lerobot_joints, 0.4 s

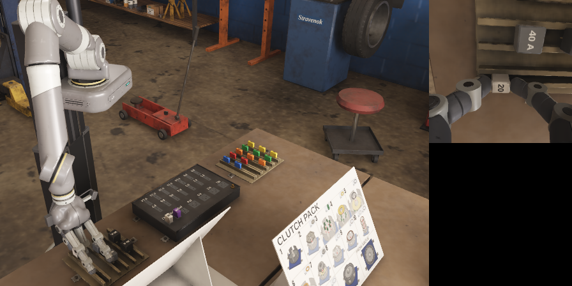R joints 76 52 8 103 -16 27 -45, 256 -509 50, 5 -2 -100, 90 -44 6, 21, tips 0 -23 176, 30 125 157, 0 21 178, -30 125 157. Torso joints 908. Base. Camera 878 -1318 983, -21 83 -52, 97 26 2
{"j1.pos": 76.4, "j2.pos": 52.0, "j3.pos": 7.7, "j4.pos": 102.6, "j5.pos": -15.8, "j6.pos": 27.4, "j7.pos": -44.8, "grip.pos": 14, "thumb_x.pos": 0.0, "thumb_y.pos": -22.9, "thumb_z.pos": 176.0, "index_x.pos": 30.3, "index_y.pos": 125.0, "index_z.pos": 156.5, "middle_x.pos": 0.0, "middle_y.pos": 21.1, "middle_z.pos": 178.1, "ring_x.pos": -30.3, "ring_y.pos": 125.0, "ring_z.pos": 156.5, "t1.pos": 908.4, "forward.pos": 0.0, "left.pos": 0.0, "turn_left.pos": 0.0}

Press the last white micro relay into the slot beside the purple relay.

{"j1.pos": 76.5, "j2.pos": 51.2, "j3.pos": 7.8, "j4.pos": 103.0, "j5.pos": -15.9, "j6.pos": 27.8, "j7.pos": -45.0, "grip.pos": 1, "thumb_x.pos": 0.0, "thumb_y.pos": 1.2, "thumb_z.pos": 165.1, "index_x.pos": 30.3, "index_y.pos": 117.5, "index_z.pos": 162.9, "middle_x.pos": 0.0, "middle_y.pos": -14.4, "middle_z.pos": 159.7, "ring_x.pos": -30.3, "ring_y.pos": 117.5, "ring_z.pos": 162.9, "t1.pos": 908.4, "forward.pos": 0.0, "left.pos": 0.0, "turn_left.pos": 0.0}
